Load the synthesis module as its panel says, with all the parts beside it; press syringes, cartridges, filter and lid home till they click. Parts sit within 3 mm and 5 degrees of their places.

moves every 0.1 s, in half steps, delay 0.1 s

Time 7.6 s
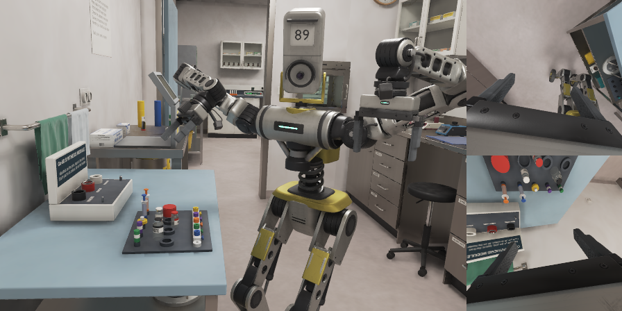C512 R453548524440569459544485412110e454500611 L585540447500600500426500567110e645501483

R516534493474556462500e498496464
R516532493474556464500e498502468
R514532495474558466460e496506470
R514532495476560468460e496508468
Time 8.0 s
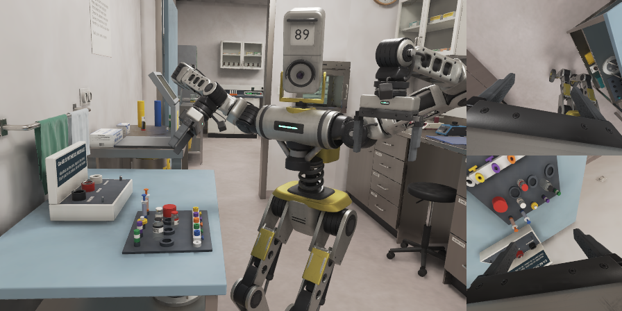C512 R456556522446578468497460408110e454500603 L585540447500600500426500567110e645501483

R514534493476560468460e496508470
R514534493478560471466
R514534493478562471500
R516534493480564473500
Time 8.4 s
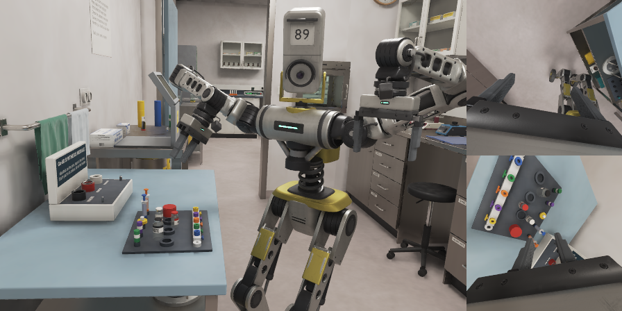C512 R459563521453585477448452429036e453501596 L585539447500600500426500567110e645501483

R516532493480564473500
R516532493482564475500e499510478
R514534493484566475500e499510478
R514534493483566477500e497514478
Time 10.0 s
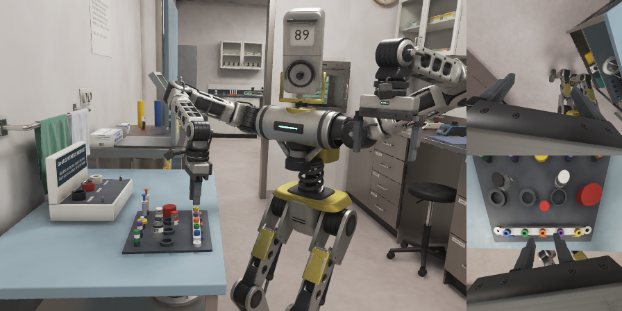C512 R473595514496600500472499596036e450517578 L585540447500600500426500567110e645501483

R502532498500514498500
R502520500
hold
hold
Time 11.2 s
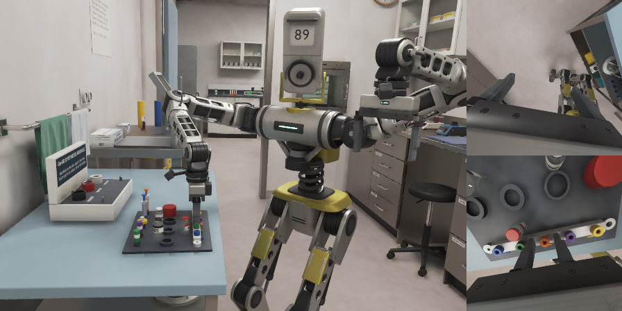C512 R475609514500600500488500599036e449524574 L585540447500600500426500567110e645501483

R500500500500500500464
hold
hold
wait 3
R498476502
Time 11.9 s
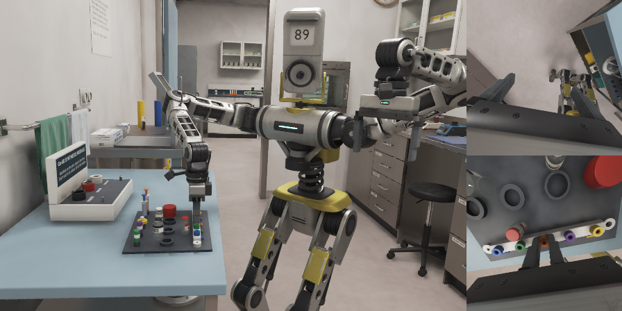C512 R475609513500600500488500599017e449524574 L585540447500600500426500567110e645501483

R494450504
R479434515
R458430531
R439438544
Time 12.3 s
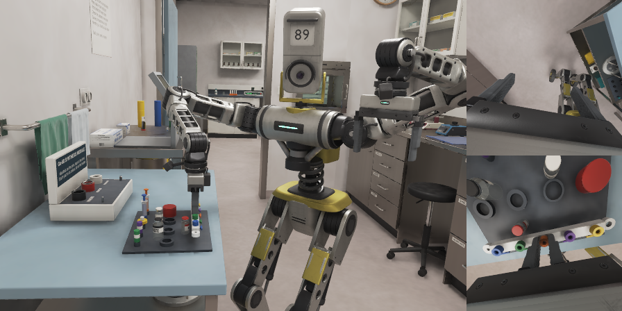C512 R473600515499600500488500599017e449520578 L585540447500600500426500567110e645501483

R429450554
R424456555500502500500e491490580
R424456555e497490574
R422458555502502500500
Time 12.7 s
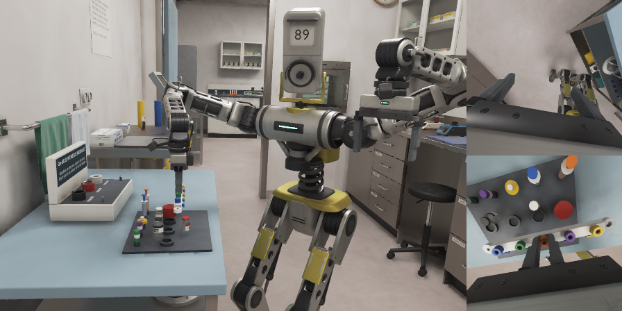C512 R458588526500600499488501599017e446517596 L585540447500600500426500567110e645501483

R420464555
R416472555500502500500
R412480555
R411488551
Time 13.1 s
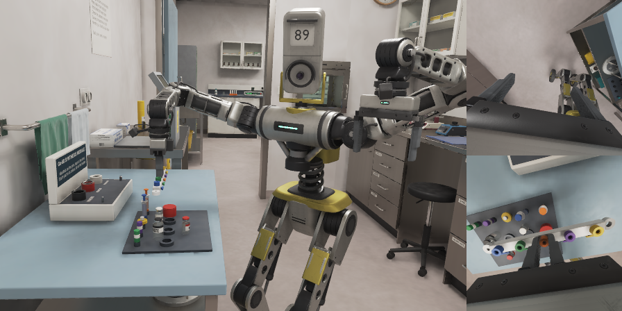C512 R440580538500600500490500599017e446518610 L585540447500600500426500567110e645501483

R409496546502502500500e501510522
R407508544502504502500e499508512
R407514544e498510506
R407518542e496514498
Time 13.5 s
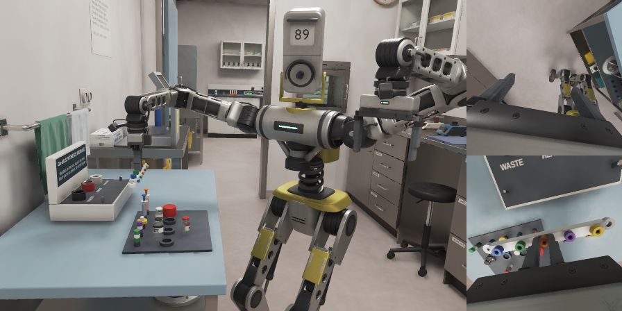C512 R419579549500600500491500600017e446520616 L585540447500600500426500567110e645501483

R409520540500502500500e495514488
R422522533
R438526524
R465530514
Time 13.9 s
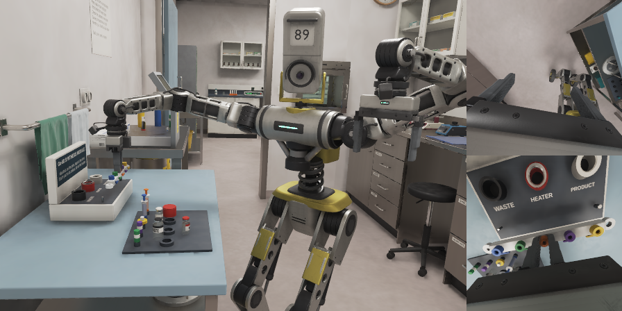C512 R400584558501600500493500600017e445524614 L585540447500600500426500567110e645501483

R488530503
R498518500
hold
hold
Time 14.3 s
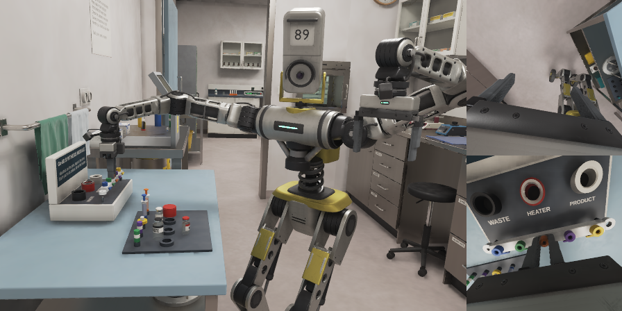C512 R395589560500600500492500600017e444526612 L585540447500600500426500567110e645501483

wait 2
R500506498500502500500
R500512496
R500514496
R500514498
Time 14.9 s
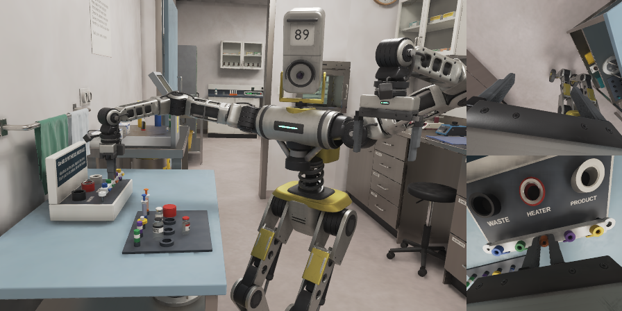C512 R395591559500600500493500600017e444527612 L585540447500600500426500567110e645501483

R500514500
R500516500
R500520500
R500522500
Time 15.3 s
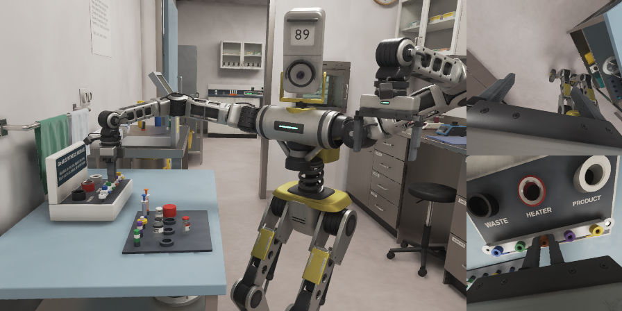C512 R395593559500600499493501600017e444528612 L585539447500600500426500567110e645501483

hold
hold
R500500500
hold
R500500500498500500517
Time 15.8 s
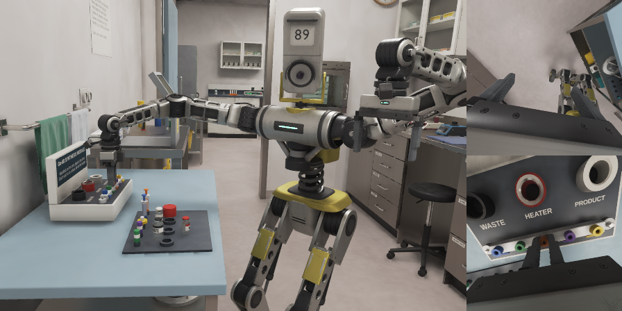C512 R395596559500600501493499600017e444529611 L585540447500600500426500567110e645501483

hold
hold
R500500500500500500500
R500496500
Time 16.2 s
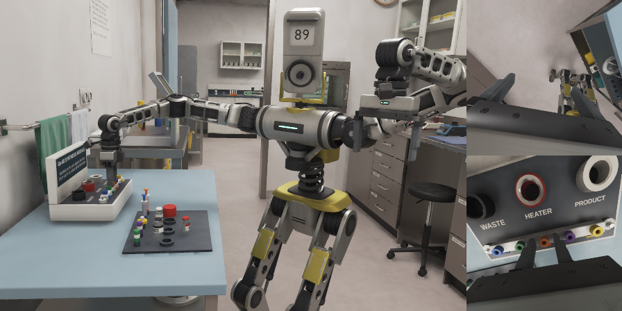C512 R395596559500600500493500600034e444529611 L585540447500600500426500567110e645501483

R500476500
R504452494
R520444473500496506500
R537452450499490512500
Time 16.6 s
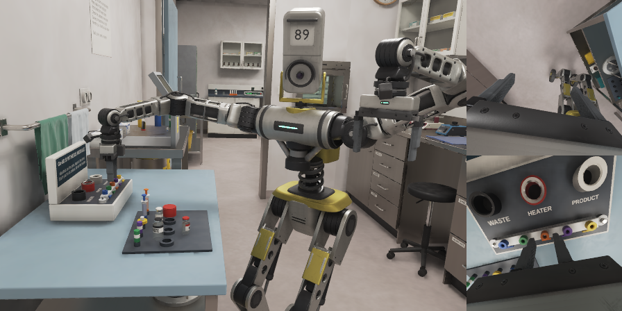C512 R396589558499600500493500600034e444527612 L585540447500600500426500567110e645501483

R552474433499486514500e504476492
R561496422499486516500e503478480
R565506418497484518500e502480472
R565504416495484518504
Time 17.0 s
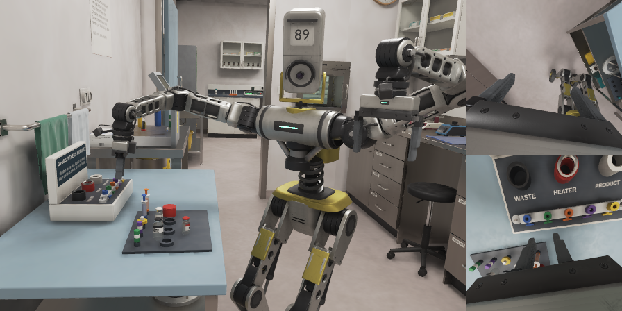C512 R408585543487599498483500598034e445522610 L585540447500600500426500567110e645501483

R565504416495484518500
R565506416495484518500
R566506414495484518500
R566504414493484518500
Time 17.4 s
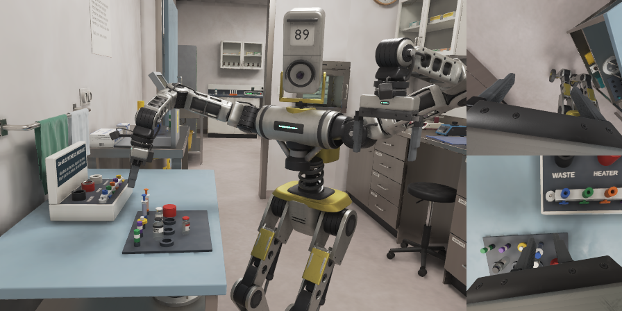C512 R423586524474596492471500596034e445518600 L585540447500600500426500567110e645501483

R565504416493482518500
R565504416493482516500e518486429
R565506418493484516500
R561506422493486516500
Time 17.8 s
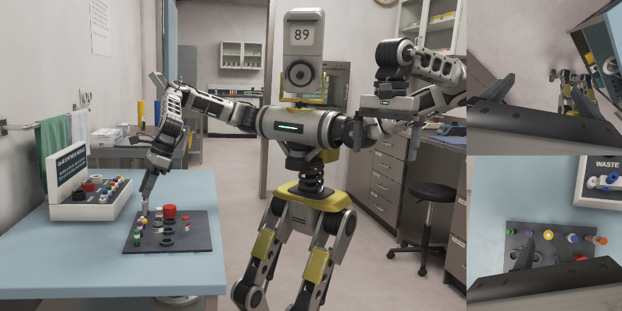C512 R437587505463592483458500591038e448516585 L585540447500600500426500567110e645501483

R552514433493488514500
R539522448493490510500
R522530469496494504500
R509532489498498502500
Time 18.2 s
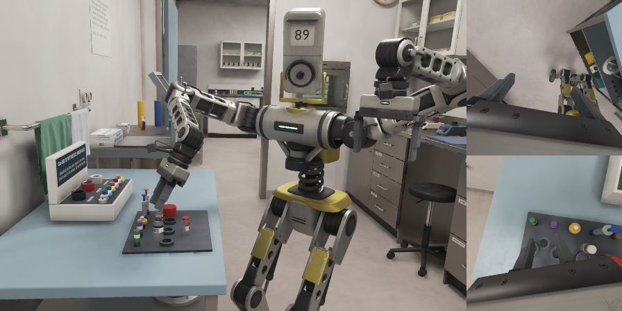C512 R448591492457587476451500587038e453517571 L585540447500600500426500567110e645501483

R502522498
hold
hold
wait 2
R500512500
